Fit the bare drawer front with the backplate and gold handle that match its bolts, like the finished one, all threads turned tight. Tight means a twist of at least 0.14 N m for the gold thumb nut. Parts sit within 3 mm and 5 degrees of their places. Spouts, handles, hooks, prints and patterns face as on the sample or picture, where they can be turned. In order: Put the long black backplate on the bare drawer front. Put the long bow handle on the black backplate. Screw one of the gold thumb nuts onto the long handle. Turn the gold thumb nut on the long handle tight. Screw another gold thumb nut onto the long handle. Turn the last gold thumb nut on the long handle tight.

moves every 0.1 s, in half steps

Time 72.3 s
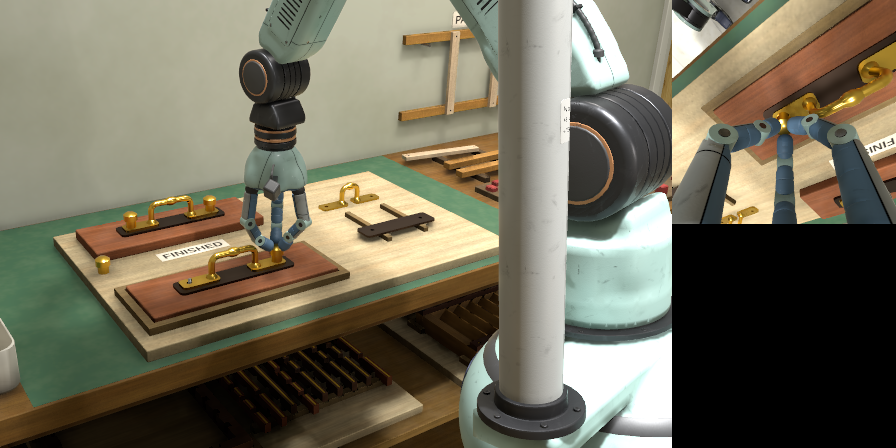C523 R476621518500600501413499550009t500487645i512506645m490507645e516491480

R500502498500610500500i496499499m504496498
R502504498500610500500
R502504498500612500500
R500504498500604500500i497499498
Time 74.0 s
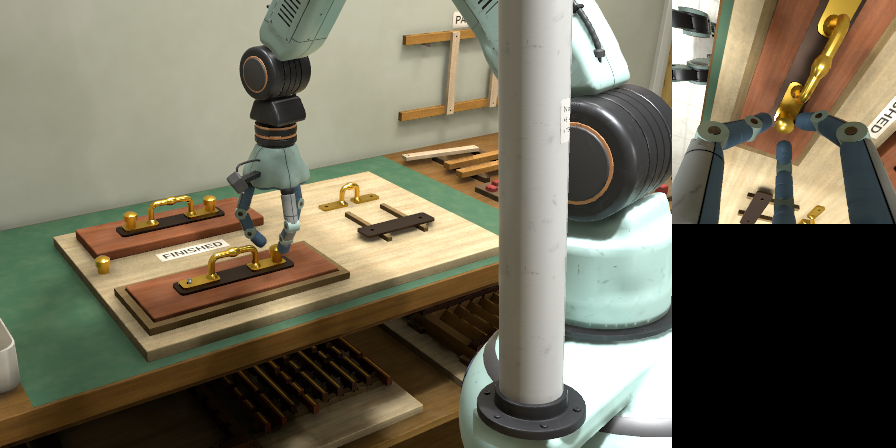C523 R477620517500600500450500586029t500477646i520511646m480512647e516490480

R500520500500466500500
R500516500500484500500
hold
hold
hold
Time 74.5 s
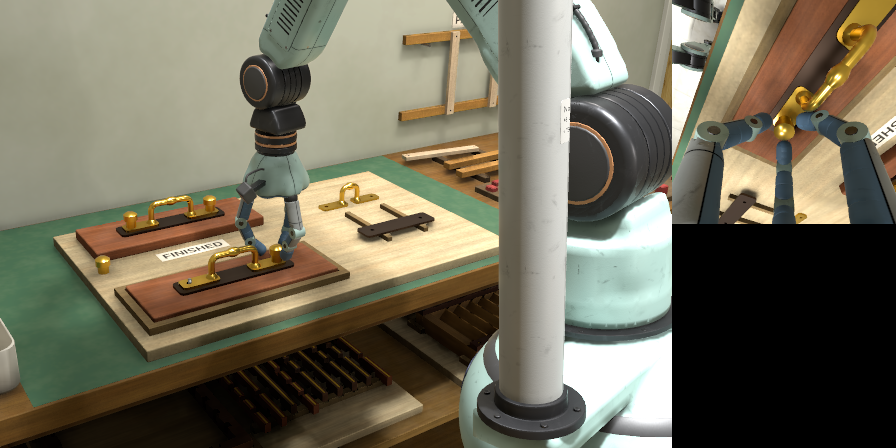C523 R477623517500600500441500581030t500477646i520512646m480512647e515492481

Rt500505500i496498500m504497500
hold
Rm505497500
Rt500505500i496498500m505497500
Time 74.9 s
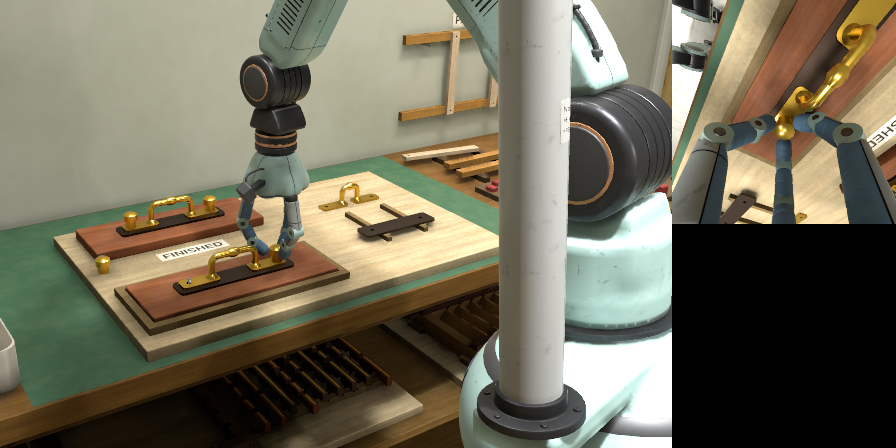C523 R477623517500600500441500581021t500482647i516510646m484509647e515492481

Ri496498500
Rt500501500i498499500m502499499
Rt500508496i490494495m512494494
Rt500515492i481489488m521488487
R500502500500514500500t500514493i483490490m519489489
R498500500500536500500t500514493i483490489m519489488
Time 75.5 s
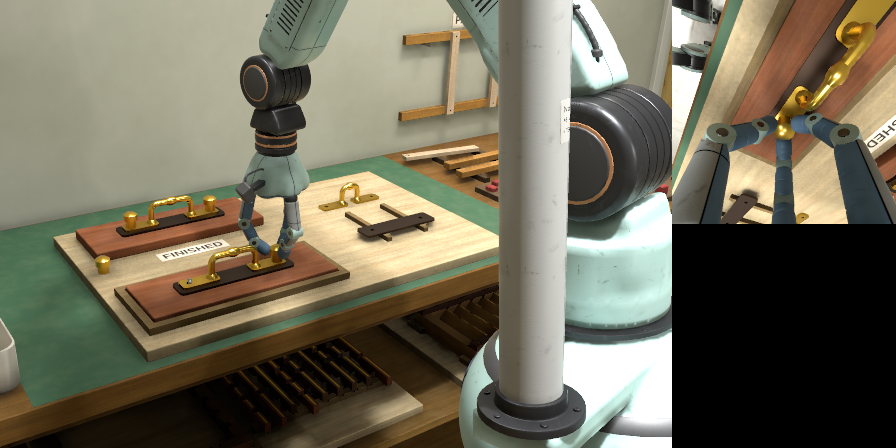C523 R477623517500600500444500583016t500484646i515508646m486508647e515492481

R498500500500550500500i482490489m519489488
R498500500500552500500t500516492i480490488m520487487
R498500500500548500500t500518490i477489486m522486485
R498500500500542500500t500520488i475488483m524484482
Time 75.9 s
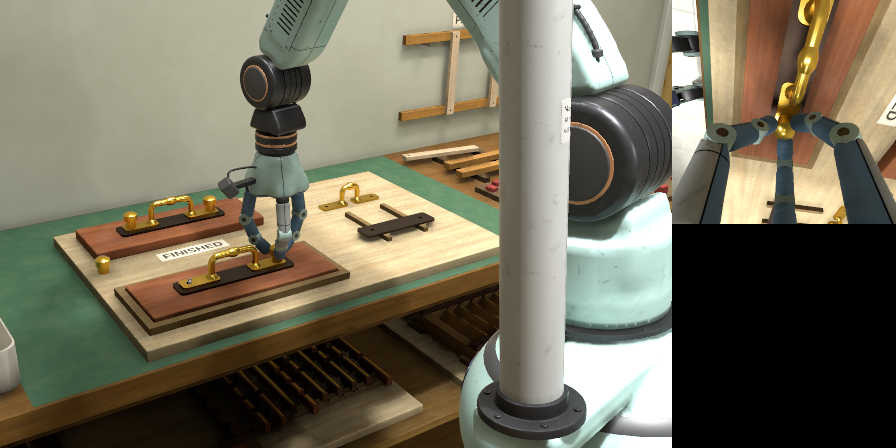C523 R477623517500600500477500597016t500484646i515507646m487509646e515492481

R498500500500538500500t500521488i473488482m525483481
R498498500502534500500m524482481
R498498500502530500500t500520489i472489482
R498498500500526500500i472490482m523480482
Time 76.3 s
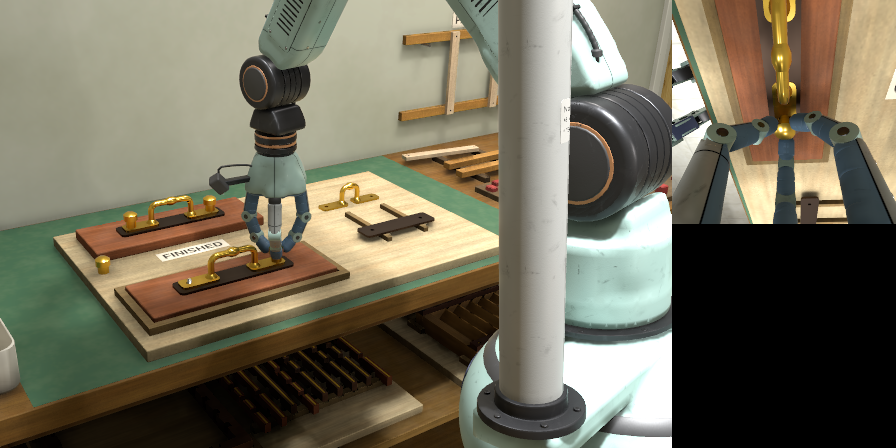C523 R477623518500600500502500600016t500484646i516506646m488510646e515492481

R500498500500522500500
R500498500500520500500
R498498500500518500500i471491482m522480482
R500498500500514500500
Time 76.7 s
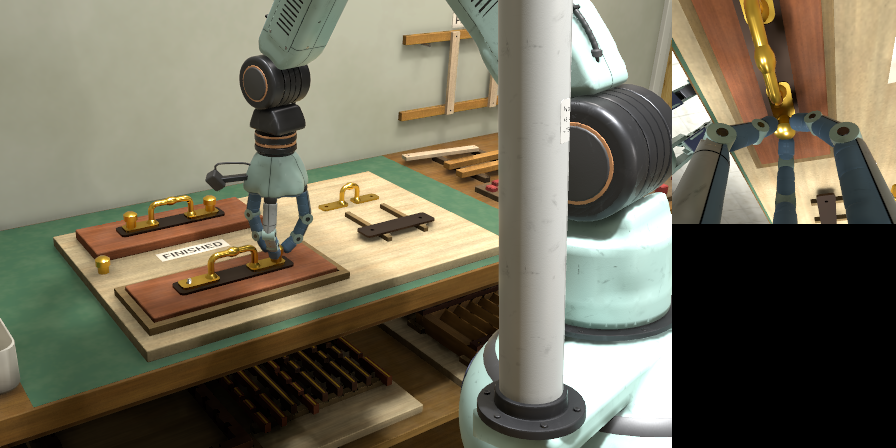C523 R477623517500600500517500598016t500484646i516506646m488510646e515492481

R500498500500510500500m521479482
hold
Ri470492482m521478482
hold
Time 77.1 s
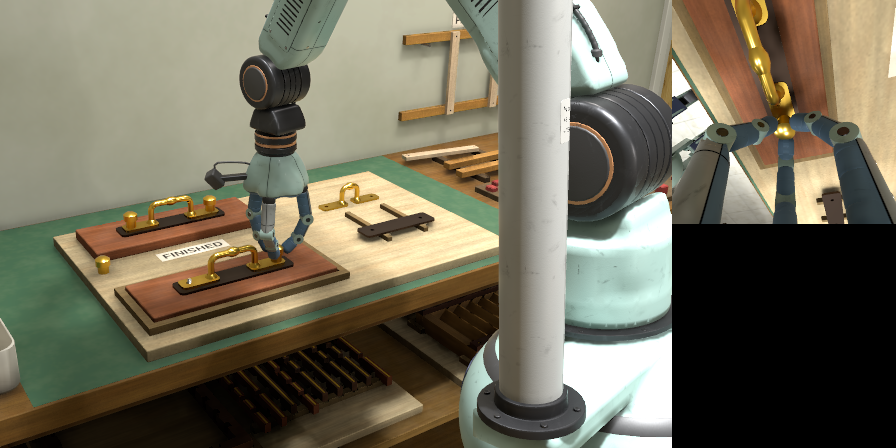C523 R477623517500600500521500598016t500484646i516506646m488510646e515492481

hold
hold
Ri470493481m521478481
hold
hold
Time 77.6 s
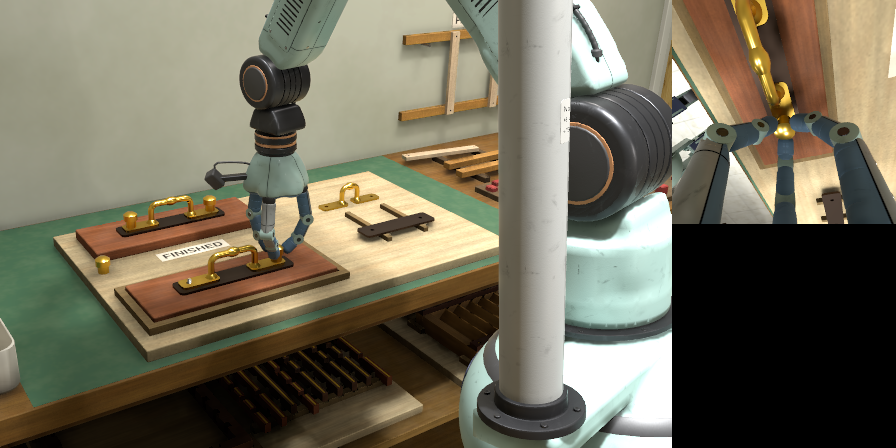C523 R477623517500600500521500598016t500484646i516507646m488509646e515492481

R500496500500514500500
R500496500500524500500t501520488i470494481m520477481
R500498500500526500500
R500498500500524500500
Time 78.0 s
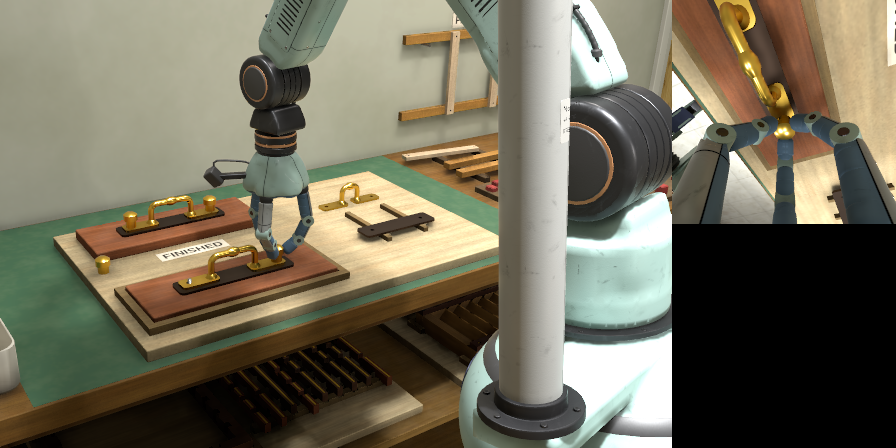C523 R477623517500600500534500594016t500484646i515507646m488509646e515492481

R498496500500522500500
R498496500500520500500
R500498500500518500500t501520488i469495481m520476481
R500498500500514500500
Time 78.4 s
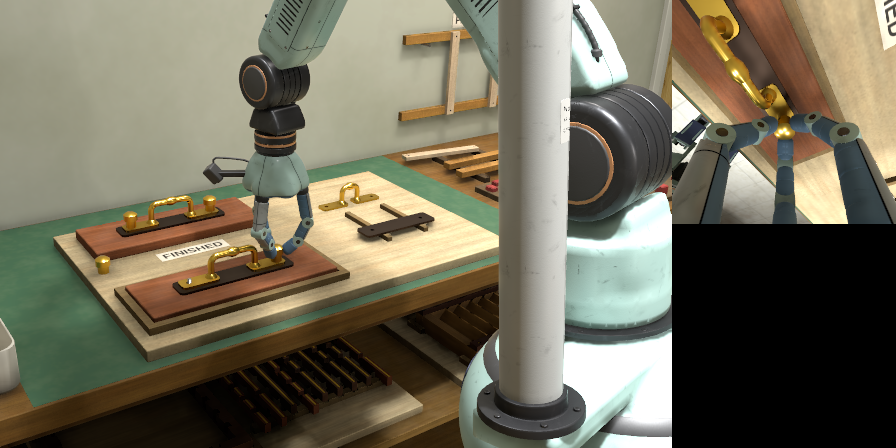C523 R477623517500600500546500589016t500484646i515507646m488509646e515492481

R500496500500508500500
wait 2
Rt501520489i469496481m519475481
Rt501515492i476493486m518483486
Rt500505498i491499497m506493497
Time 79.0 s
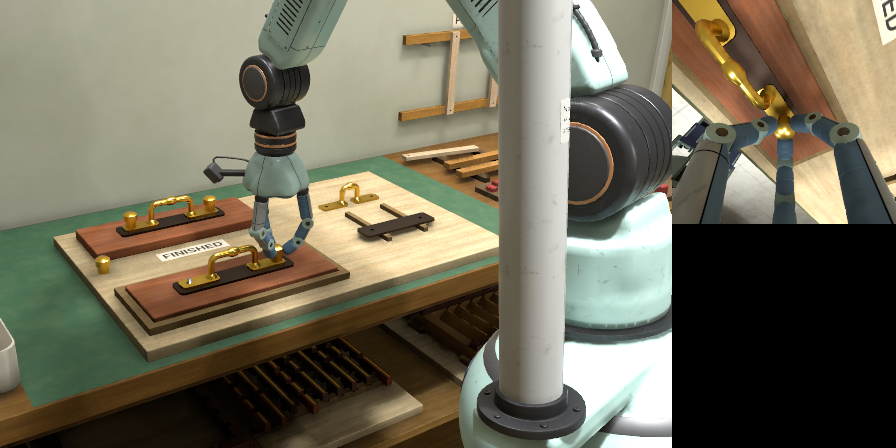C523 R477623517500600500549500587016t500484646i516507646m488509646e515492481

Rt500499500i501500500m499501500
Rt500497500i502502500m497501500
Rt500496499i503503499m496502499
R500500500
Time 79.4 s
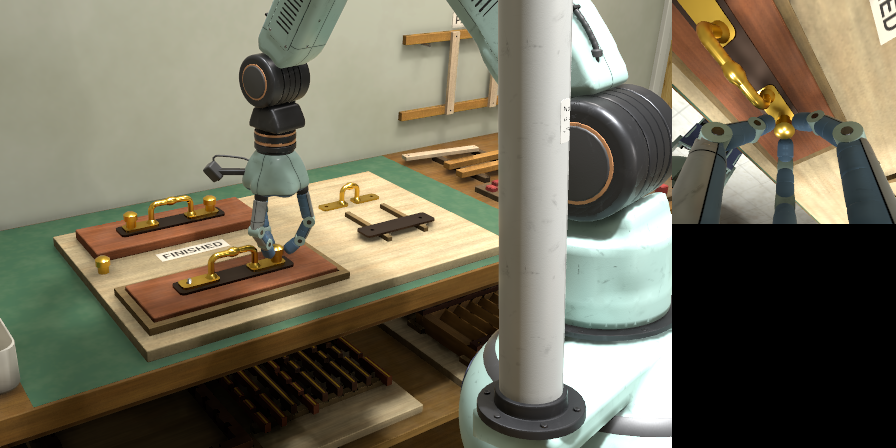C523 R477623518500600500549500587023t500480646i518508646m484511646e515492481

Rt500498500i502501500
Rt500498501i501501501m497501501
Ri501502501m497500501
hold
Rt500499500m498500500
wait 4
R500502500i500501500
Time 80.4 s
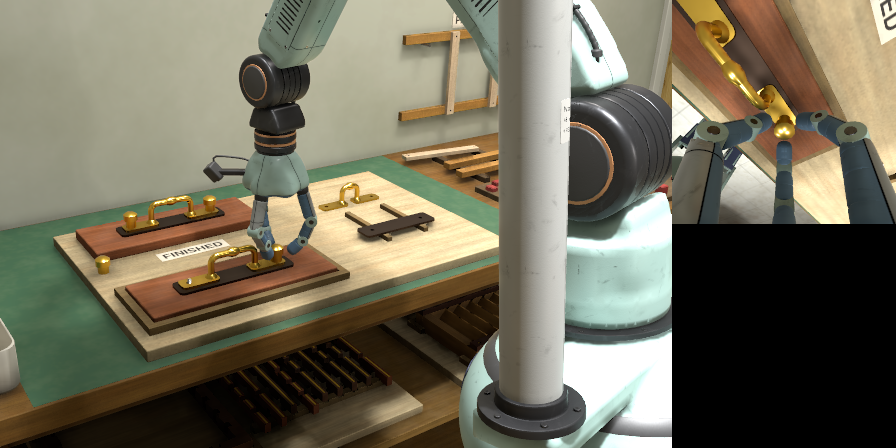C523 R477623517500600500550500587030t500477646i520511646m480512647e515492481

hold
hold
hold
R500500500500458500500
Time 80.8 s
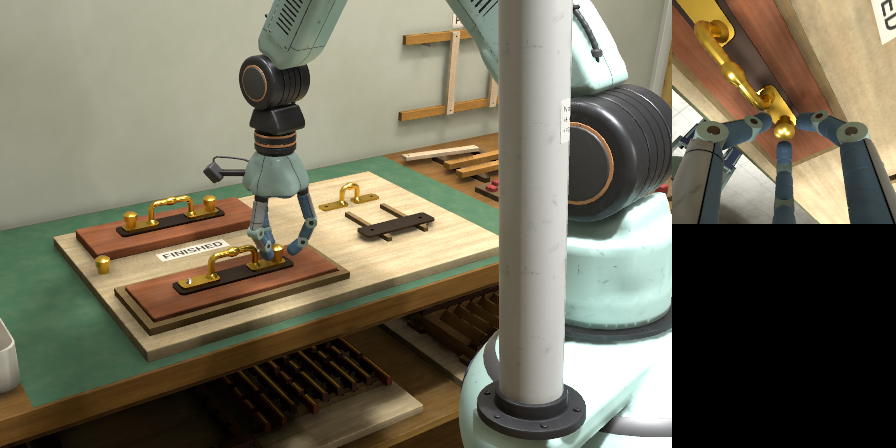C523 R477623517500600500546500589030t500477646i520512646m480512647e515492481

R500500500500416500500
R500500500500400500500
R500500500500398500500
R500500500500396500500
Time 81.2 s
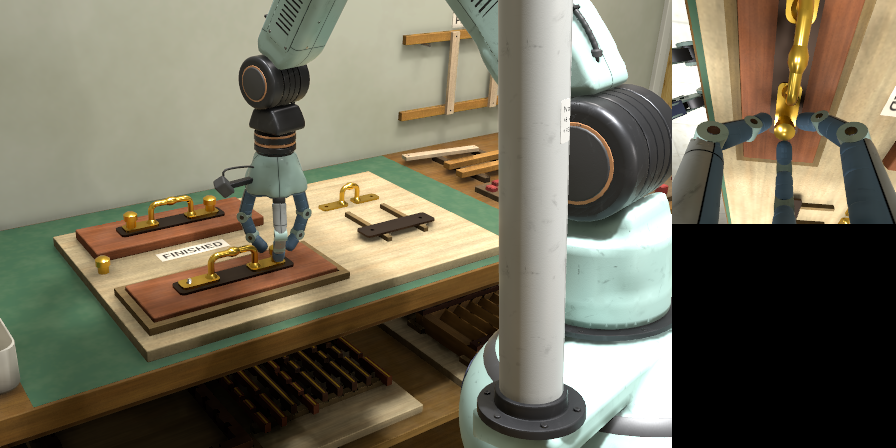C523 R477623517500600500474500597030t500477646i520512646m480512647e515492481

R500500500498404500500
R500500500498440500500
R500500500500478500500
hold
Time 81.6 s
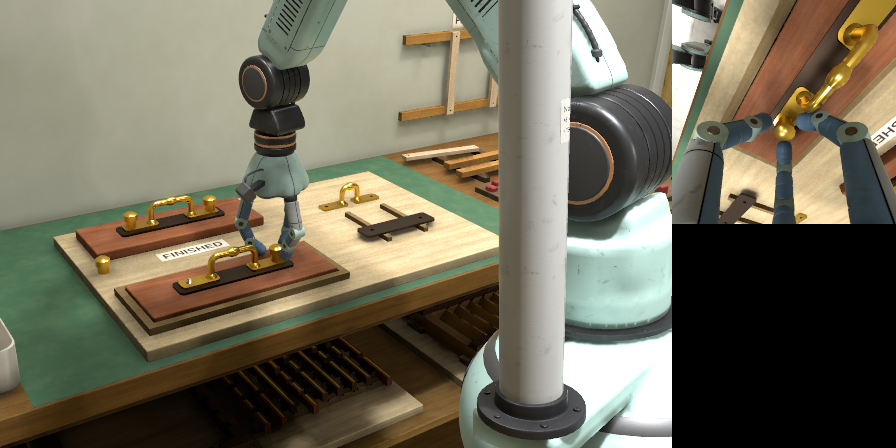C523 R477623517500600500441500580030t500477646i520512646m480512647e515492481

hold
Rt500504500i496498500m504497500
hold
Ri496497500m504497500
Rt500504500i496497500m505497500
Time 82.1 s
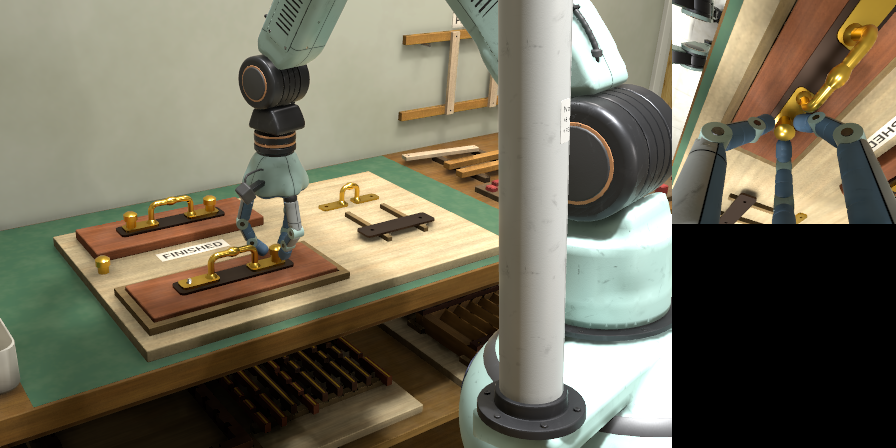C523 R477623517500600500441500581022t500481646i517510646m483509647e515492481

Rt500504500i496497500
Ri500499500m501500500
Rt500506497i490494495m511494494
R500500500t500514492i480489487m521488487
Rt500520488i473485480m527484480
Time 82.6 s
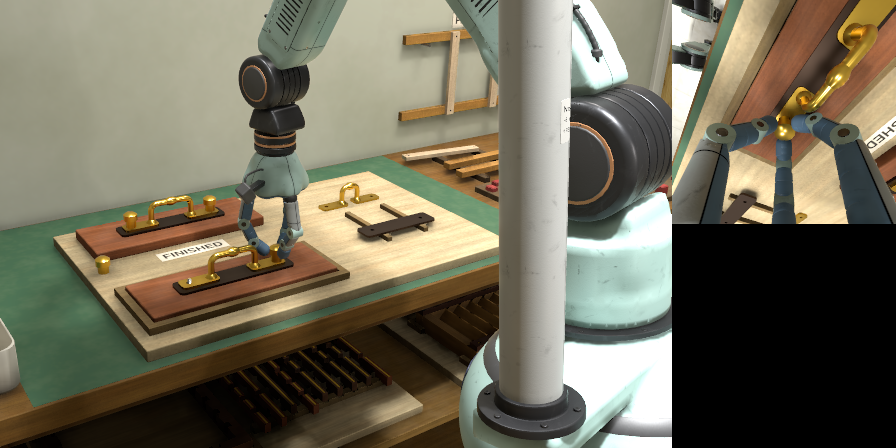C523 R477623517500600500441500581017t500484646i515509646m485508647e515492481

Rm527485481
R500498500500510500500i474485482
R500498500500528500500
R500498500500540500500
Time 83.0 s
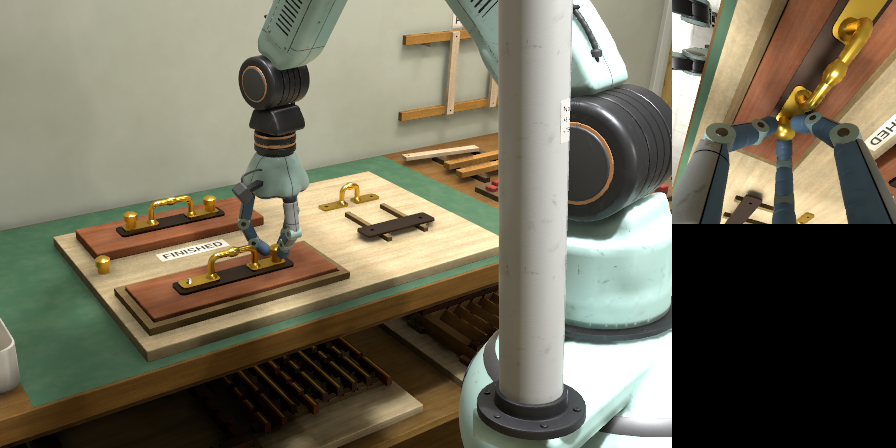C523 R477623518500600500449500586016t500485645i515507646m487509646e515492481

R500498500500542500500i473487482
R500498500500538500500m524483482
R498498498500534500500i471490482m522482482
R498498498500530500500i470492482m521480483
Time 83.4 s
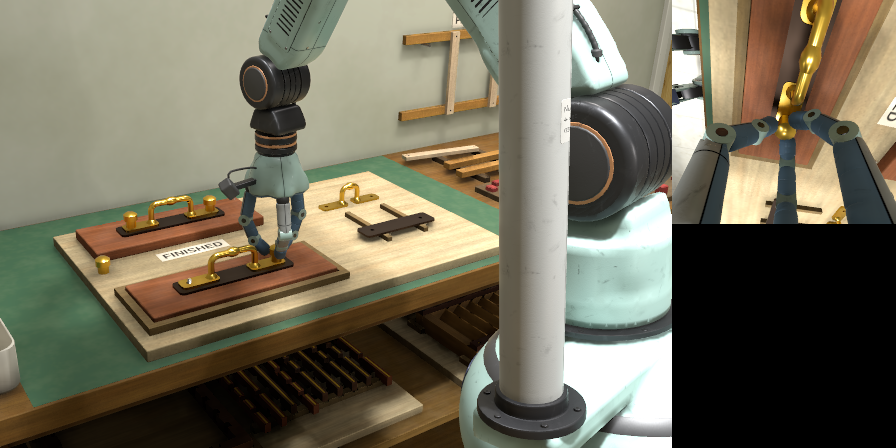C523 R477624518500600500475500597016t500485645i517504646m490511646e515492481

R498498498502528500500
R498498500502524500500i468494482m519478483
R496498500500520500500i467496482m518477483
R496498500500520500500
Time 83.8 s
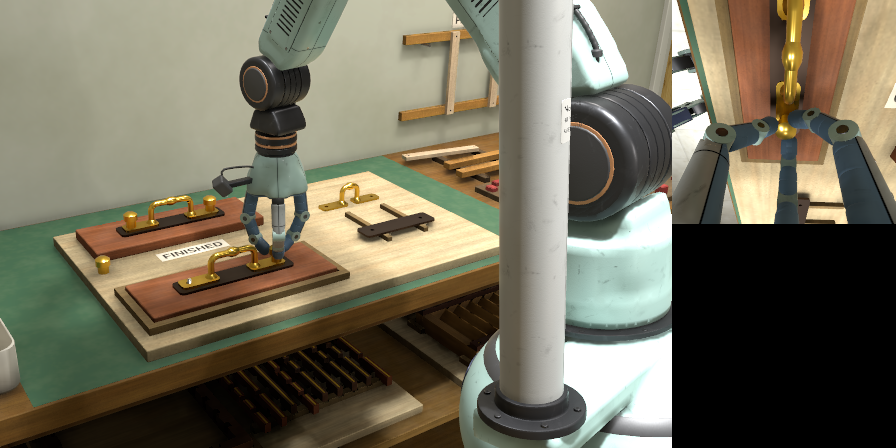C523 R477624517500600500492500600016t500485645i518503646m491512645e515492481

R498498500500518502500t501518490i466497481m517475483
R498498500500514502500
R498498500500512500500t501518490i466499481m516473482
R498498500500510500500
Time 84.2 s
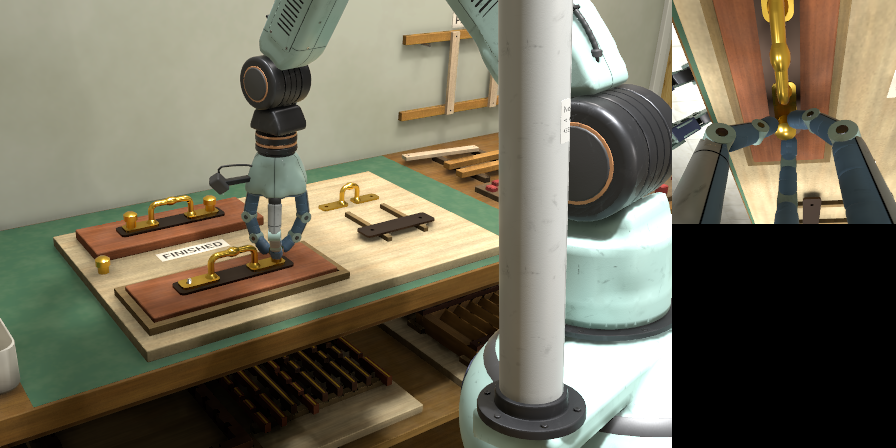C523 R477624517500600500503500600016t500485645i517503646m490512646e515492481

Rt501518490i465500481m516472482
Rt501518489i465501480m516471481
Rt501518489i465502480
Rt501518490m515470481
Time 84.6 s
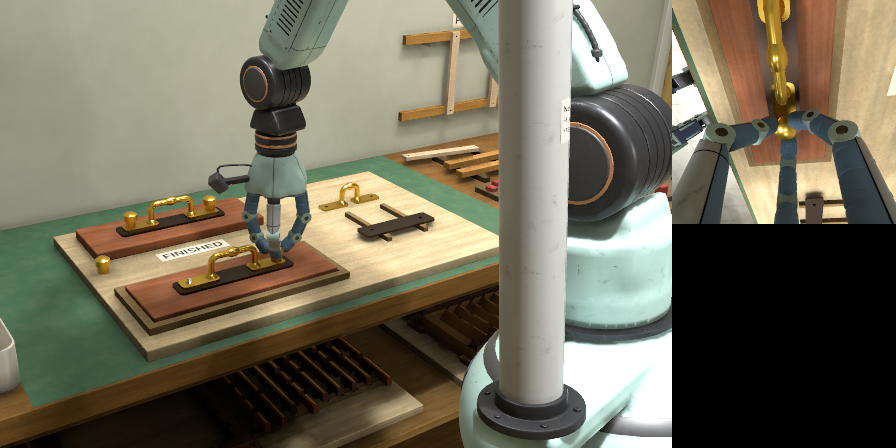C523 R477624517500600500504500600016t500485645i517503646m490512646e515492481

R500498500500506500500t502518490i464503481
R500498500500514500500t502518490m515469481
R500498500500520500500t502518490
R500498500500520500500t502518490i465503481m515468480
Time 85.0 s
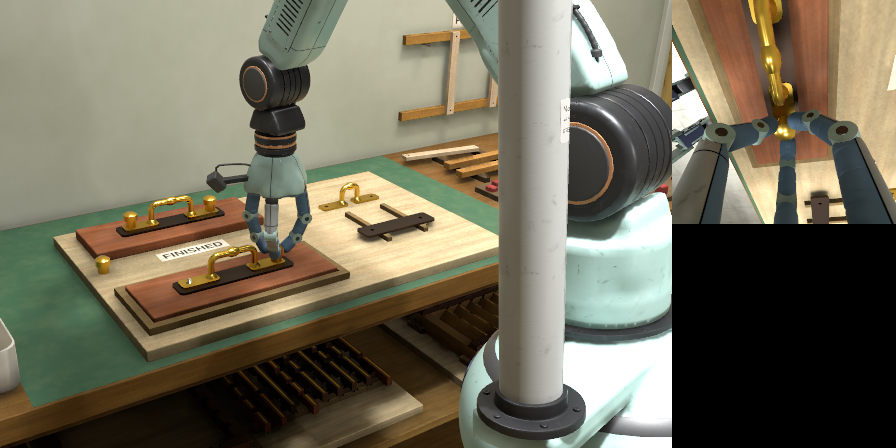C523 R477624517500600500512500599016t500485645i516503646m489511646e515492481

R500498500500518500500t502518490
R500498500500516500500t502519490
R500498500500514500500t502519489
R500498500500512500500t502519489
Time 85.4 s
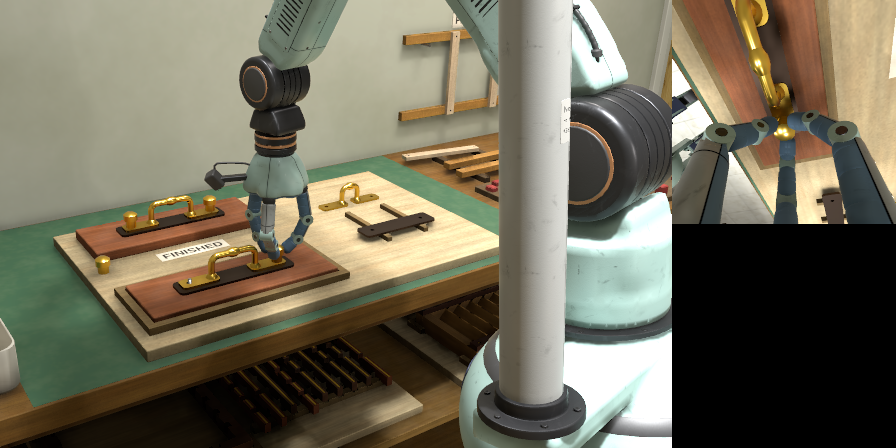C523 R477624517500600500522500598016t500484645i516503645m489511646e515492481

R500498500500510500500t502519489
Rt502519489
Rt502519489
Rt502519489
Rt502519489
Rt502519489
Rt502519489
R500496502t502519489
Rt502519489
Rt502519489
Rt502519489
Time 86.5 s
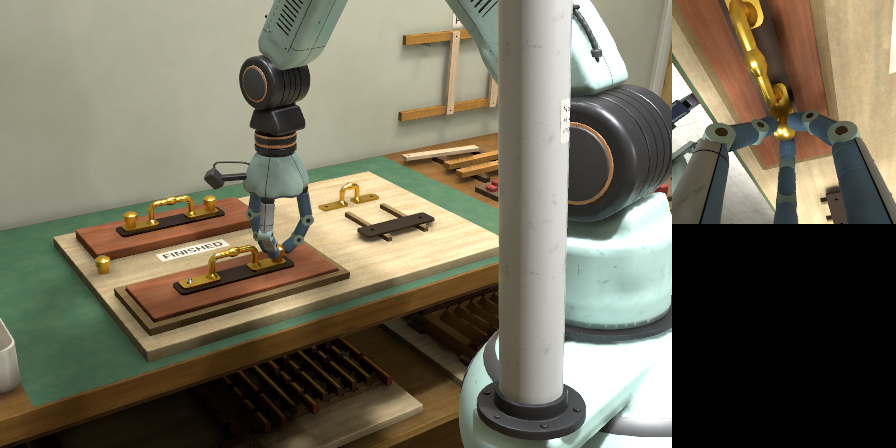C523 R477623517500600500525500597016t500484645i516503645m489511646e515492481

Rt503519489
Rt502515492i472501486m515476485
Rt501505498i491499497m506493497
Rt500499500i501501500m499500500
Rt500497500i503502500m497501500
Rt500496500i503503500m496501500
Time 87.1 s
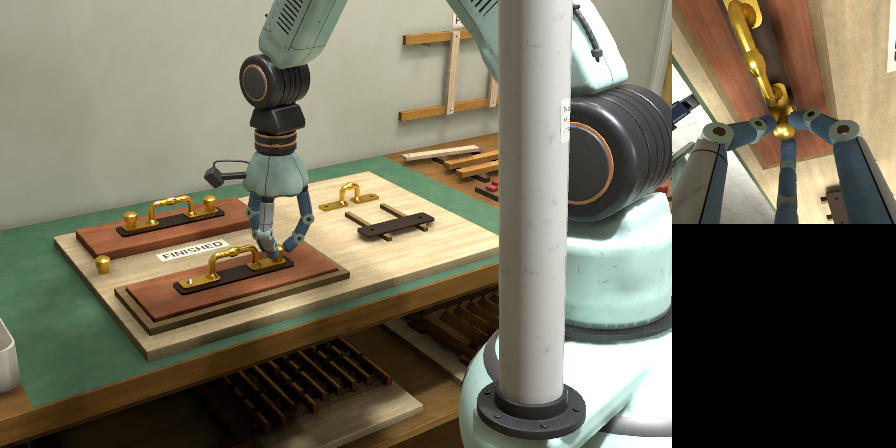C523 R477623518500600500526500597021t500482646i518504646m487513647e515492481

hold
hold
Rt500499500i501504500m496500500
Rt500498500i500505500m496499500
Rt500498501m496498500
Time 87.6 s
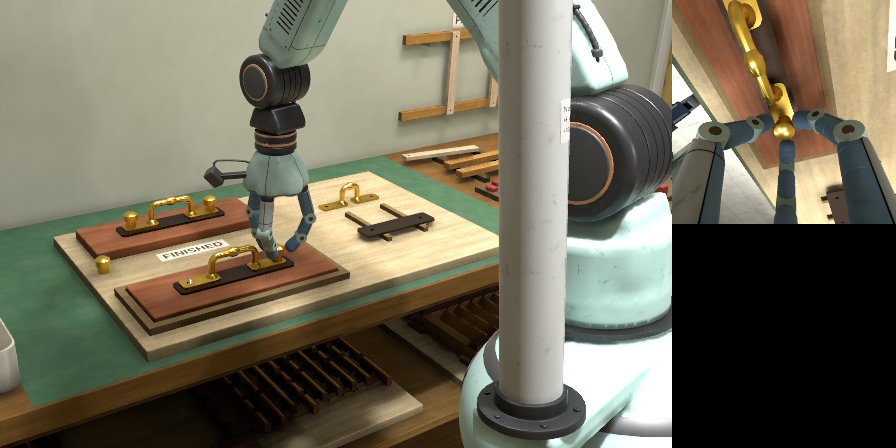C523 R477623518500600500526500597027t500479646i520508646m483513646e515492481

Rt500498501i500503501
Rm498499500
hold
Ri500501500
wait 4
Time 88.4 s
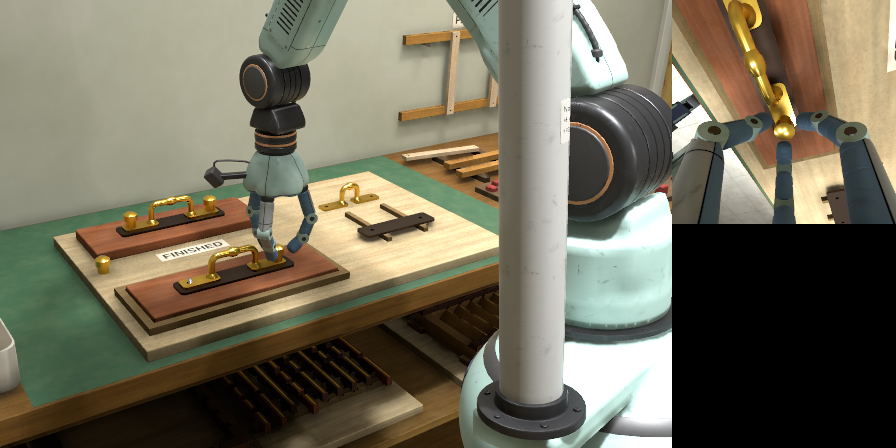C523 R477623518500600500526500597030t500477647i520511647m480512647e515492481

R500478500t500490500i509505500m491505500
R494456499500498500500
R470450499500486500500
R440456501500474500500m497502500
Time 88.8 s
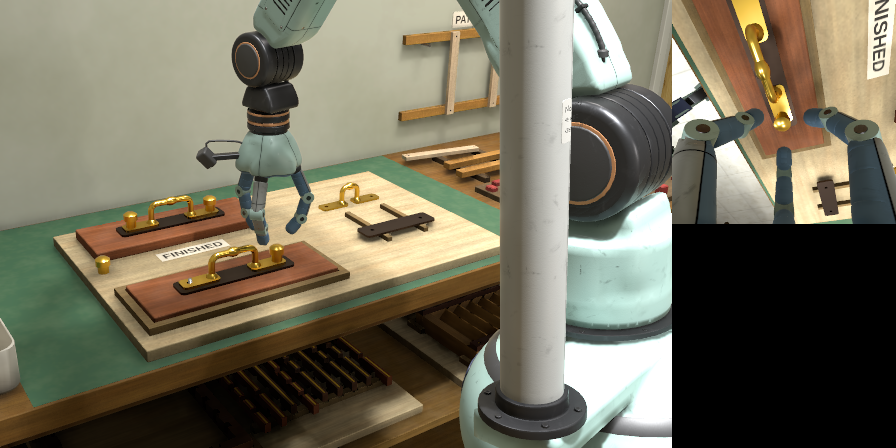C523 R472614517500600500519500598049t500467647i528516647m472516647e517489478

R416474501500468500500
R404490502500466500500
R398498503500464500500
R398502501500462500500
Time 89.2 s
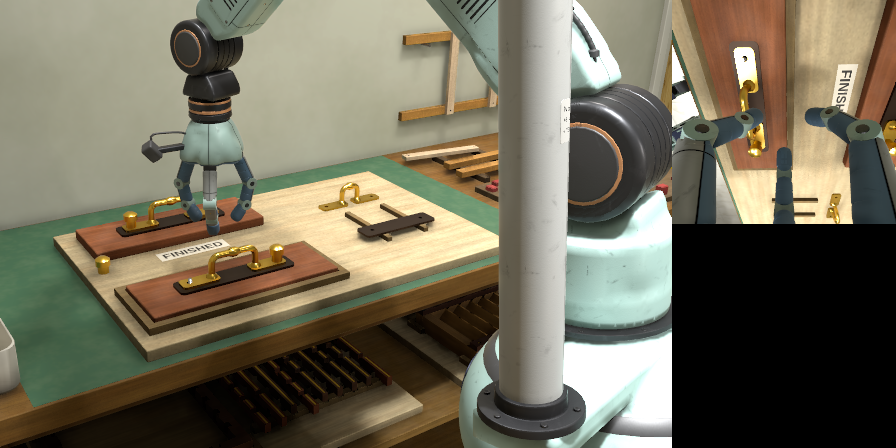C523 R451612518500600500493500600050t500467647i529516647m472517647e508495478

R400502501500464500500
R400500501500464502500
R400502503500464502500
R400504503500464502500
